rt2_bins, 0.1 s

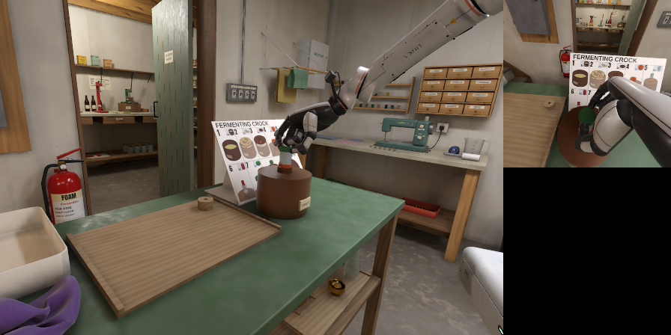R 621 -254 190, 29 43 -85, 83 -56 0, 22, tips 25 37 154, 24 96 155, 9 64 89, -14 61 80, -31 59 72. Camera 418 526 341, 36 -90 -25, -92 -38 5

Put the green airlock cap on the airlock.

0 128 128 126 128 128 128 242 128 129 128 128 127 128 128 128 128 128 128 128 128 128 128
